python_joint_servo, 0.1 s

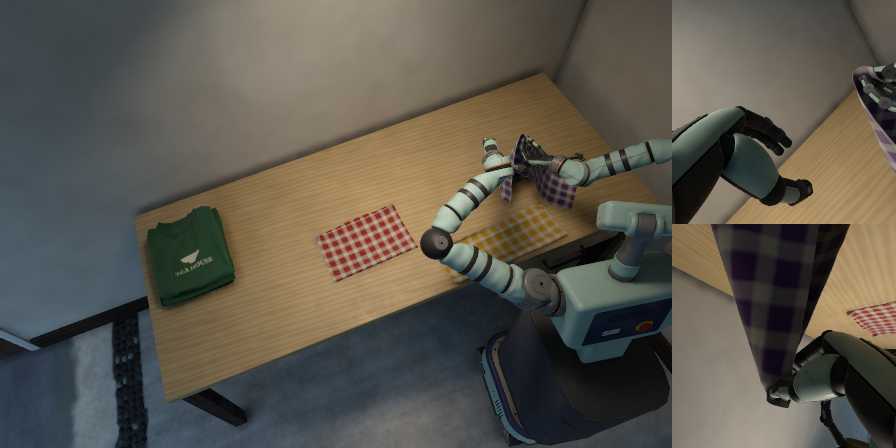R joints 138 44 -114 112 19 -53 -4, 610 54 1101, 88 25 40, 16 65 -74, 0, tips 12 36 105, 18 41 105, 2 42 107. L joints 113 86 -70 117 91 -72 86, 575 197 1111, 33 -18 -93, -94 6 -35, 40, tips 13 -13 104, 18 -66 105, 4 -66 105. Torso joints 152. Base. Camera -332 757 2394, 51 -1 -86, -18 -98 -9
right.servo_j([2.408, 0.775, -1.990, 1.955, 0.335, -0.929, -0.063])
right.gripper.move(0.000)
right.move_thumb(0.012, 0.036, 0.105)
right.move_index(0.018, 0.041, 0.105)
right.move_middle(0.002, 0.042, 0.107)
left.servo_j([1.978, 1.505, -1.229, 2.043, 1.589, -1.248, 1.495])
left.gripper.move(0.040)
left.move_thumb(0.013, -0.013, 0.104)
left.move_index(0.018, -0.066, 0.105)
left.move_middle(0.004, -0.066, 0.105)
torso.move(0.152)
base.move(0.000, 0.000, 0.000)

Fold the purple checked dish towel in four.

right.servo_j([2.343, 0.831, -1.917, 1.950, 0.242, -0.847, 0.006])
right.move_thumb(0.017, 0.069, 0.087)
right.move_index(0.015, 0.021, 0.094)
right.move_middle(0.004, 0.029, 0.099)
left.servo_j([1.947, 1.540, -1.220, 2.059, 1.590, -1.189, 1.415])
left.move_thumb(0.013, -0.012, 0.104)
left.move_index(0.018, -0.067, 0.105)
